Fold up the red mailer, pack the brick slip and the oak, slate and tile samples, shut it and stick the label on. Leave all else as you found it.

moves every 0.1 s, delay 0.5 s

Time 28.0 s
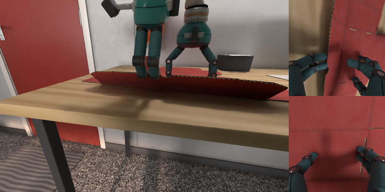C520 R530522339502600500596498472101t500441645i512559646m488558646e590465294 L501511315505594533523467591044t500531629i512470630m488471629e426462314

Rm500493502 L498508527499500501500m500503501
L498509525498500501500m500503500
Rt500502500 L500510521498499500500
Ri500499500 L500507513m500503500
Ri500499501
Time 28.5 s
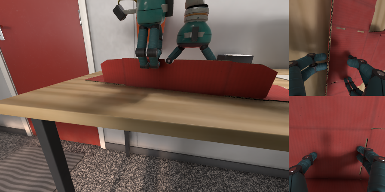C520 R530522339501600500596499472102t500440646i512559646m488559646e590465294 L503510329509596528528471592044t500532630i512469630m488472629e424462313

Ri500498501
Rt500502501m500492503 Lm500502500
L498500501500500501500t500502501i500497502m500499502
L492495495499503501500t500505507i500488513m500489514
Ri500499500m500496501 L485487487497506502500t500517515i500481515m500477518
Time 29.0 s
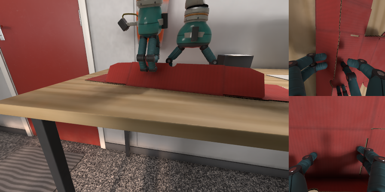C520 R530522339501600500596499472102t500440645i512559646m488559646e590465294 L503514339508597524528475593045t500532630i512469630m488471631e425465314

Rt500505500i500497500 L476479478494510503500t500524513i500478511m500470513
Rt500508501i500494501m500494501 L468474472492514504500i500485505m500477505
Rt500510501i500492501m500492501 L459479470493517505500t500510502m500493499
Rt500509501i500493501m500493501 L453487472494520505500m500503498
Rt500507501i500494501 L449493475494522505500t500501500e457492479
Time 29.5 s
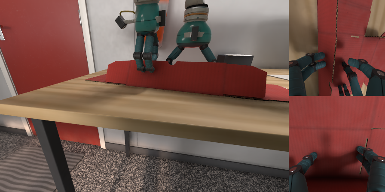C520 R530522339502600500596498472101t500440646i512558647m488559647e589464294 L501513338508597524530475592051t500534632i512465635m488467636e423464313

Rt500504501i500495501m500495501 L448497477494522505500t500501500e457492475
Rt500502501i500496501m500496501 L448502478494522505500
Rt500501500i500497501 L452510479495521504500
Rm500497501 L468529486496515503500
Rt500500499i500498501 L484545494498507502500
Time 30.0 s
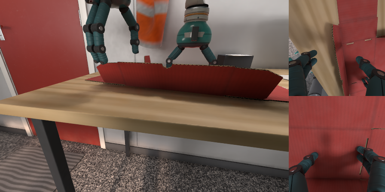C520 R530522339501600500596499472098t500443646i512558647m488559646e590464293 L479502322505599510559489580099t500558646i512442647m488441647e406458307

Rt500499500i500498500m500498500 L495544499499502501500
Ri500499500 L499532500
L500517500
hold
L500501501
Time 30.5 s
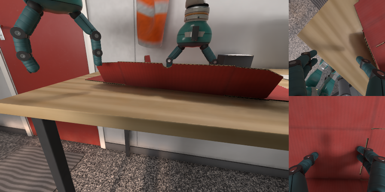C520 R530522339501600501596499472099t500443646i512558647m488560646e590465294 L456510311500600501583499555100t500559646i512442647m488442647e385458293

Rt500499500
hold
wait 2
L501501501
hold
hold
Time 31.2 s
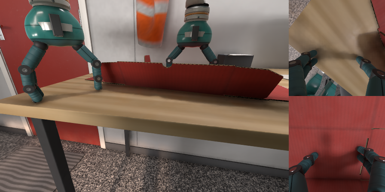C520 R530522339501600501596499472099t500443645i512558646m488560646e590465293 L455521311500600500584500555100t500559646i512442647m488442647e383464292

L500500510500502500500
L500500520500503500500e505497504
L501500527500504500500e506500506
L501499529500505500500e507504507
L501499530500505500500e509504508
L503497531500505500500e511500509
L508494528500504500500
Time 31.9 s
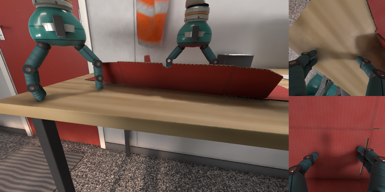C520 R530522339501600501596499472099t500443645i512558646m488560646e590465293 L455521314500600500585500553100t500559646i512442647m488442647e384464293

L513490525501503500500
L519488520501503500500
L524489515500503500500
L527492508500503500500
L529495502500503500500t500501500
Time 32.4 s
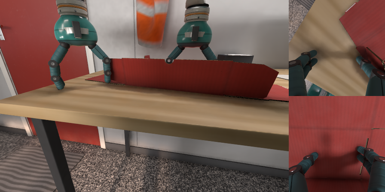C520 R530522339501600501596499472099t500443645i512558646m488560646e590465293 L456521327500600499589500546100t500559646i512442647m488442647e389465297

L529498496500503500500
L527501490500503500500
L522506483500504500500t500501499
L518509479500504500500
L512510478500503500500
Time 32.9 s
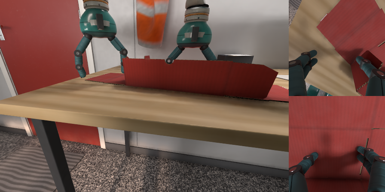C520 R530522339501600501596499472099t500443645i512558646m488560646e590465293 L467515337500600500591500540100t500559646i512442647m488442647e400465305

L507509481500502500500t500501500
L503506489t500501500
hold
hold
hold
